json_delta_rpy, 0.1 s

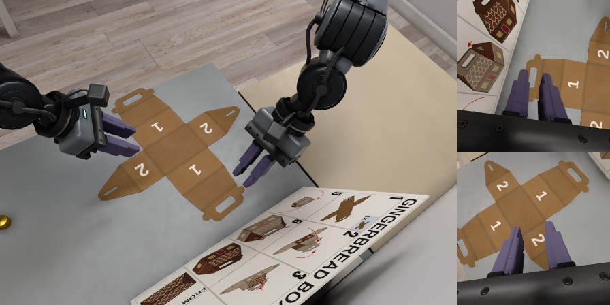R 437 -228 131, 15 65 -75, 97 -23 0, 30. L 591 -67 131, 11 -54 -83, -98 -20 0, 18. Base. Camera 775 -294 681, -37 35 -86, 49 86 13

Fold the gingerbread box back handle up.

{"base": {"forward": -0.3, "left": 1.2, "turn_left": 0.1}}
